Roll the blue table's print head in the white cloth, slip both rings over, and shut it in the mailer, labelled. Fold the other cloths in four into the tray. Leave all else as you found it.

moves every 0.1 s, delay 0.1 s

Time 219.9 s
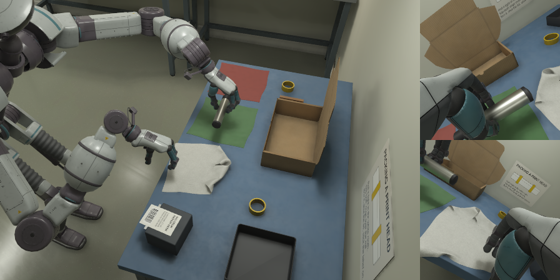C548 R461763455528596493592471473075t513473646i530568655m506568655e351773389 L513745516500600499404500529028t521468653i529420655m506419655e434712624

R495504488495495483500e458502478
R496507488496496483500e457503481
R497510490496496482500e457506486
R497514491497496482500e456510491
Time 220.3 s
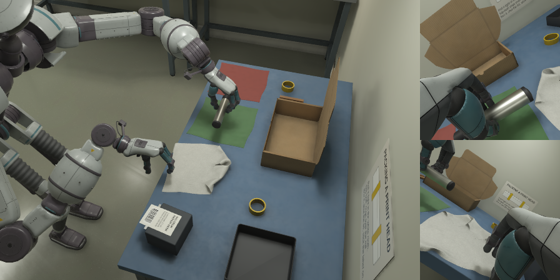C548 R460764449550586489584449481075t513473646i530568655m506568655e335774381 L513745516500600499404500529028t521468653i529420655m506419655e433712624

R498514491497497482500e457510495
R498514492497497484500
R499514494497498486500
R499515496498498490500
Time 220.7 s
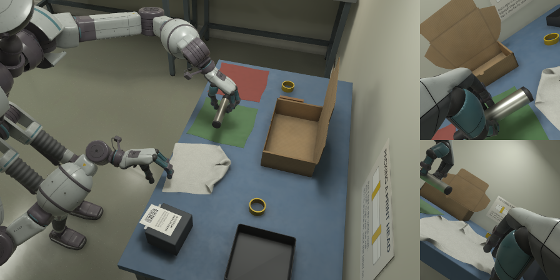C548 R460769446568572488571431487075t513473646i530568655m506568655e320778380 L513745516500600499404500529028t521468653i529420655m506419655e433712624

R500514497499499493500
R500513498500500496500
R500512500500500497500
R500509500
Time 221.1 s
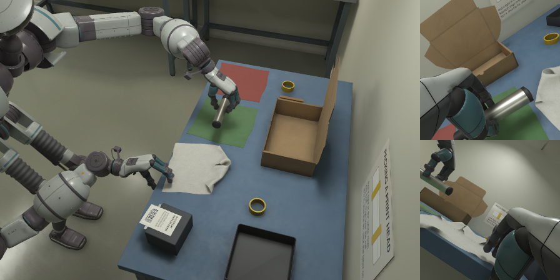C548 R460774445574566488565425489075t513473646i530568655m506568655e314781383 L513745516500600499404500529028t521468653i529420655m506419655e434712624

R499506500
hold
hold
hold
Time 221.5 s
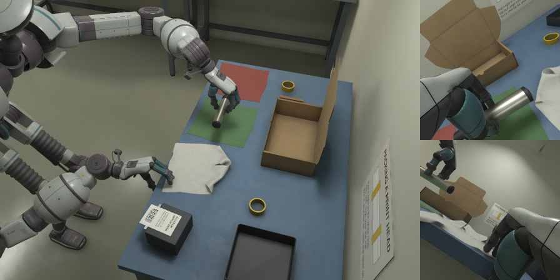C548 R460776445575565488564424489076t513473646i530569655m505570655e313782383 L513745516500600499404500529028t521468653i529420655m506419655e434712624

R499501500e501499498
R498501501e500499498
R496501501500500499500e497500499
R493501502
R491501502
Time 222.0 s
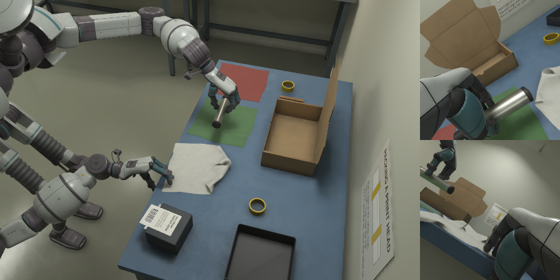C548 R459776445576564488563423489077t513473646i530570655m505570655e312782383 L513745516500600499404500529028t521468653i529420655m506419655e434712624

R491500503
R491501503500500499500
R491501503
R491501502
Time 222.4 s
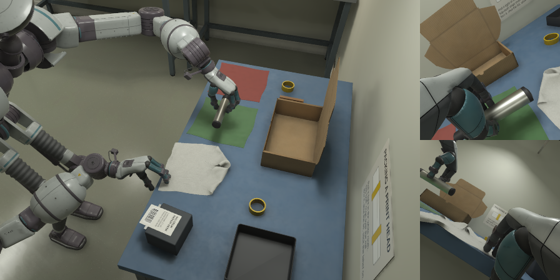C548 R456776447577563488562422489077t513473646i530570655m505570655e309782383 L513745516500600499404500529028t521468653i529420655m506419655e434712624

R491500502500500499500
R491500503
R492501503
R494500502e497499499
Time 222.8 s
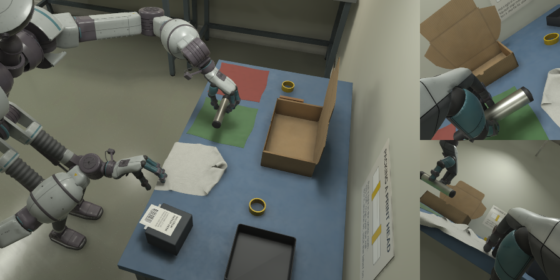C548 R452776448577562487561422489076t513473646i530570655m505570655e306783384 L513745516500600499404500529028t521468653i529420655m506419655e434712624

R496500501e498499499
Re499499499
hold
hold
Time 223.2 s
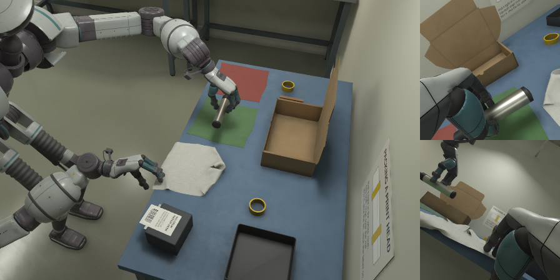C548 R451776448577562487561422489076t513473646i530569655m505570655e305782383 L513745516500600499404500529028t521468653i529420655m506419655e434712624

L496499495
L491500489
L484502479
L478504472
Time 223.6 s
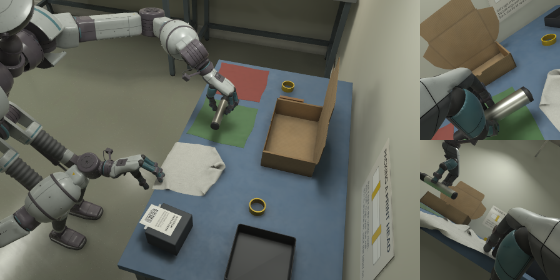C548 R451776448577562487561422489076t513473646i530569655m505570655e305782383 L510746512500600499404500529028t521468653i529420655m506419655e434713622

L473505465e509504481
L472505463e510504478
L472505462e511504476
L471506462e511506474
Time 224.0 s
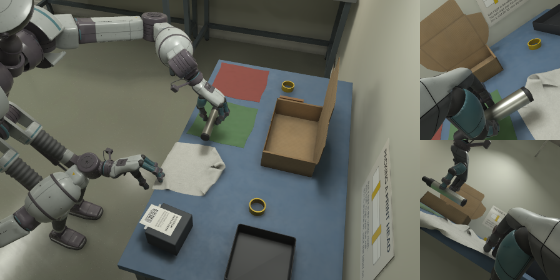C548 R451776448577562487561422489076t513473646i530569655m505570655e305782383 L499749498500600499404501529028t521468653i529420655m506419655e438715614

L471506462500499500500e511506472
L471505462e510506471
L471507463e509507470
L472507465e508508470
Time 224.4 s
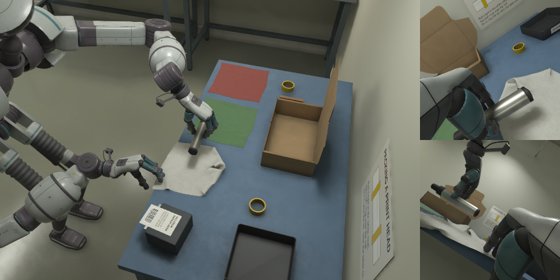C548 R451776448577562487561422489076t513473646i530569655m505570655e305782383 L488752482501600500404501528028t521468653i529420655m506419655e442718602

L475510468e507509472
L476513471e505509474
L479516475e503510478
L481516479e502510480
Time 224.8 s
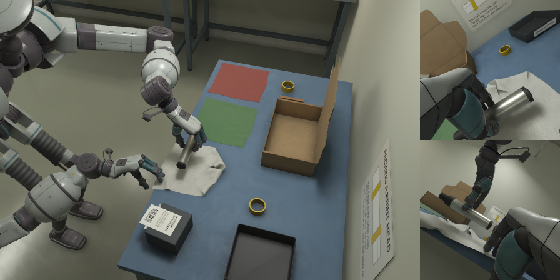C548 R451776448577562487561422489076t513473646i530569655m505569655e305782383 L478757470501600500404501528028t521468653i529420655m506419655e444722592

L485517484e501511485
L490514488e500509489
L494512493e499507494
L498511498e498506498
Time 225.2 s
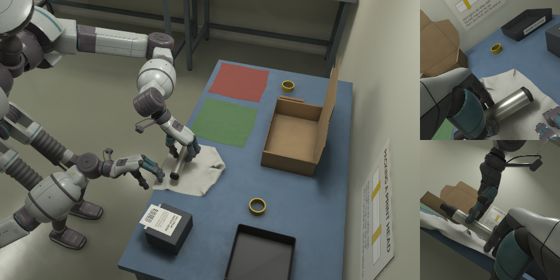C548 R451776448577562487561422489076t513473646i530569655m505570655e305782383 L474763465501600500404501528028t521468653i529420655m506419655e444726587

L499511500e498505501
L500509501
L500506500
L500504500
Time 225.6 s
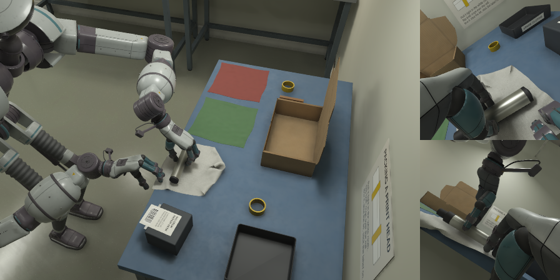C548 R451776448577562487561422489076t513473646i530569655m505570655e305782383 L474768465500600499404501528028t521468653i529420655m506419655e444728588

L500501500
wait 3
L500500500t501488497i500507498m500504498
Lt499500500i500501500m500501500
Lt500501500i500499500m500499500
hold
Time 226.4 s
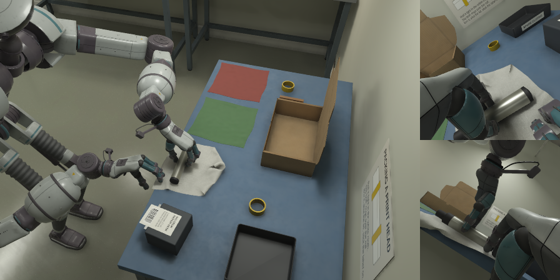C548 R451776448577562487561422489076t513473646i530569655m505570655e305782383 L474768465501600499404501528031t521470654i529419655m506419655e443728588

Lt500500499i500499500m500499500
Li500499500m500499500
Lt500504500i500495500m500494500
Lt500507500i500490499m500489499
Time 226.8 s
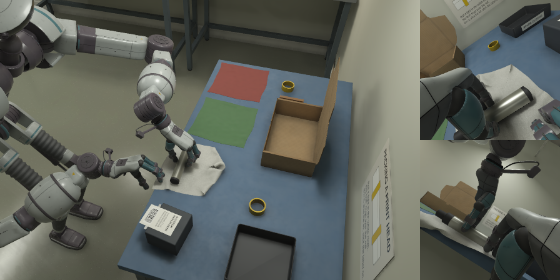C548 R451776448577562487561422489076t513473646i530569655m505570655e305782383 L474768465501600499404501528033t522471653i529417655m506417655e443728588

Lt500507500i500490499m500489499
Lt500504500i501494500m500494500
Lt500501500m500499500
hold
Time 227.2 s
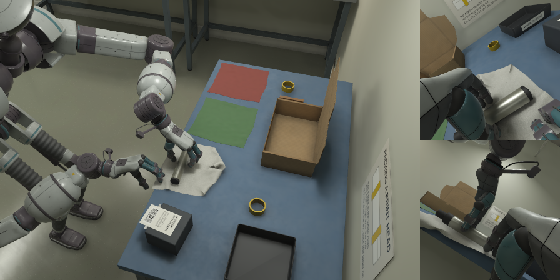C548 R451776448577562487561422489076t513473646i530569655m505570655e305782383 L474768465500600499404501528051t521478653i530406654m506406655e443728588

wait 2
L500496500
L500491500
L500482500
L501475500
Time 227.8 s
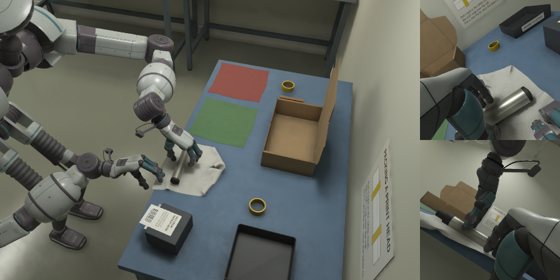C548 R451776448577562487561422489076t513473646i530569655m505569655e305782383 L474766465500600499404501528050t521478653i530407655m506407654e444727588

L505471501501500501500e506483497
L510473502501500503500e506481497
L518477503502500505500
R500501500 L524481504502501506500
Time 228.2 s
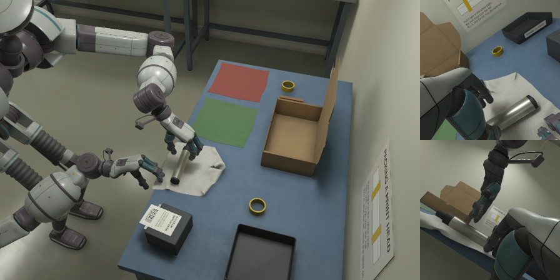C548 R451776448577562487561422489076t513473646i530569655m505569655e305783383 L476755466498600500404498528050t521478653i530407655m506407654e446720587

L527484505502501507500
L526487505502501507500
L521490504501500505500
L514493502501500503500
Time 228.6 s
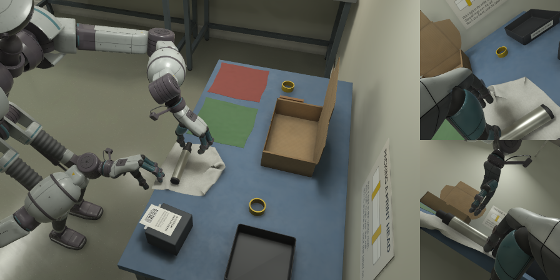C548 R451776448577562487561422489076t513473646i530569655m505570655e305783383 L486749468489599503405488529050t521478653i530407655m506407654e447716585

L507497501
hold
hold
hold
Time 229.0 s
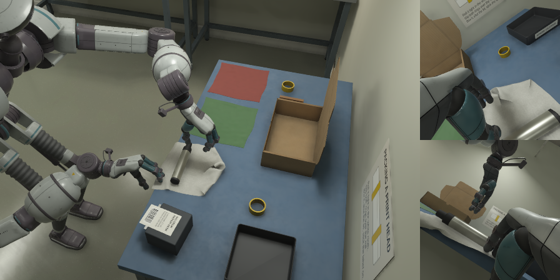C548 R451776448577562487561422489076t513473646i530569655m505570655e305783383 L489748468487599504405486529050t521478653i530407655m506407654e447716584

L500502498500501500500t500496500i500503500m500503500
L499503496500502501500t500495500i500505500m500505500
L499506491500503501500t500495500i500505500m500505500
L499508488501504502500t500496500i500505500m500505500
L498510486501505502500t500496500i500505500m500505500e502500488
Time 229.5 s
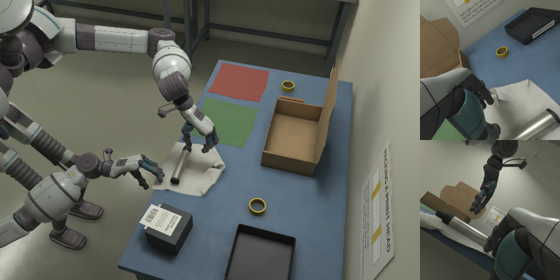C548 R451776448577562487561422489076t513473646i530569655m505570655e305783383 L488749466486599504406485531041t521473653i530412655m506412654e448717582

L498510485501505502500i500505500m500505500
L498510484501505502500t500496500i500505500m500505500
L499510484501505502500t500496500i500505500m500505500
L498511484501506502500t500496500i500505500m500505500
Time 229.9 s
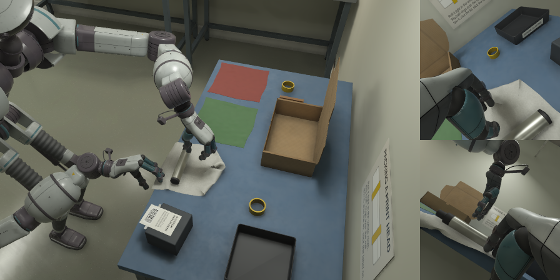C548 R451776448577562487561422489076t513473646i530569655m505570655e305783383 L487753460483598508409482538030t522469653i530418655m506418654e448717576

L498511484501506502500t500496500i500505500m500505500
L498510484501505502500t500496500i500505500m500505500
L498510484500505502500t500496500i500505500m500505500
L498511485501505502500t500496500i500505500m500505500
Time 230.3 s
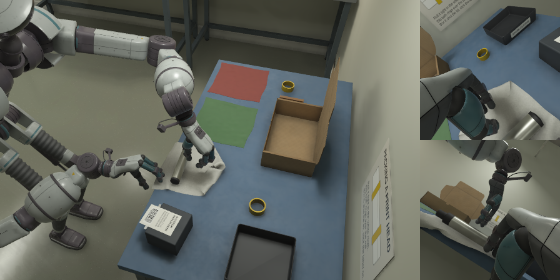C548 R451776448577562487561422489076t513473646i530569655m505570655e305783383 L487757454481598510413478544019t522464653i530424655m506424655e448719570

L498511485501505502500t500496500i500505500m500505500
L499509486501505502500t499495500i500505500m500505500
L499509489500504502500t499495500i500506500m500505500
L499508494t500495500i500506500m500505500e500500496
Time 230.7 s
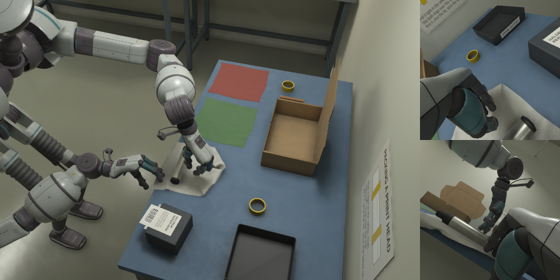C548 R451776448577562487561422489076t513473646i530569655m505570655e305783383 L486761448479597513417475550008t521459653i530430655m506430655e448720564

L500508498500501500500t500495500m500504500
L500507500t500495500
L500507499t500495500
L500507500t500495500i500501500
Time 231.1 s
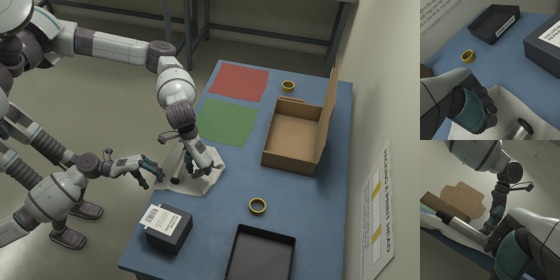C548 R451776448577562487561422489076t513473646i530569655m505570655e305783383 L485764447478597514418474551000t521453653i530435655m506435655e448721564

L501507500t500497499i500503499m500502499
L500507500t501490496i499508497m500504498
L500507500
L500507500t501496499i500503499m500501500
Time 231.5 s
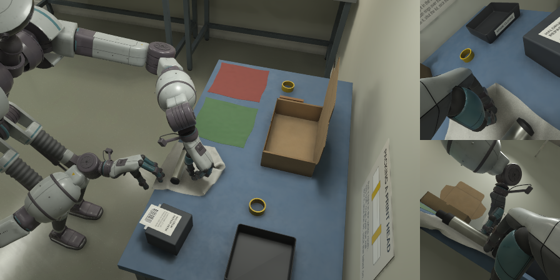C548 R451776448577562487561422489076t513473646i530569655m505570655e305783383 L486767447478597514418475551000t521450653i530436655m506437654e448722564

L500507500t501498500i500502499m500499501
L500505500t501499499
L500503500i500502499
hold
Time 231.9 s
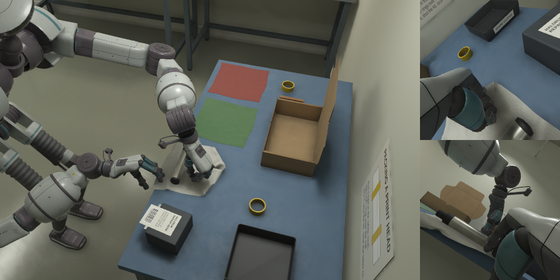C548 R451776448577562487561422489076t513473646i530569655m505570655e305783383 L486769447478597514418474551000t521450653i530435655m506437654e447723564

hold
hold
L502500498
L505500496t500497500
L509500493
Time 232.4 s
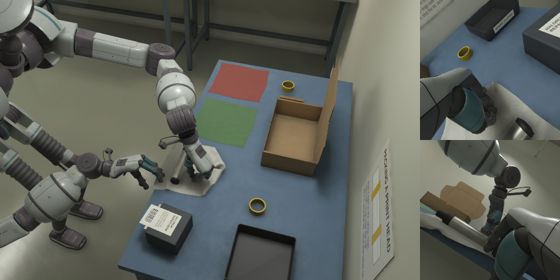C548 R451776448577562487561422489076t513473646i530569655m505570655e305783383 L486769447478597514418474551000t521451652i530436654m506437654e447723563

L513500491
L515500489
L516500489
L516501489t501498499
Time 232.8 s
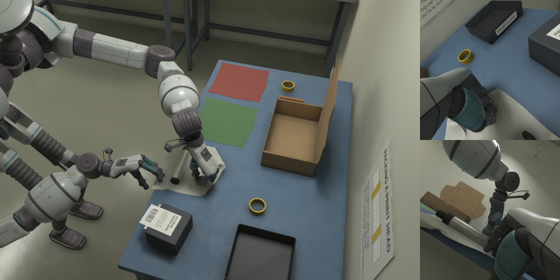C548 R451776448577562487561422489076t513473646i530569655m505570655e305783383 L492769443478597514418474551000t521450653i530435655m506437654e448723558

L516501489
L516500489t501497499i500505499m500502499e500493485
L516500488t502489497i499510497m500504498
L517499489t503481494i499515495m500507497
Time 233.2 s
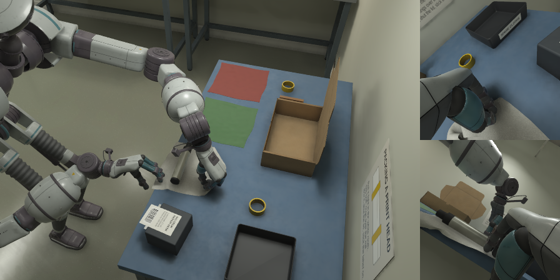C548 R451776448577562487561422489076t513473646i530569655m505570655e305782383 L498769438478597514418474551000t521450653i530437655m506438654e447720551

L516501489t503477491i499517493m500507497
L517499489
L517498488
L517495487
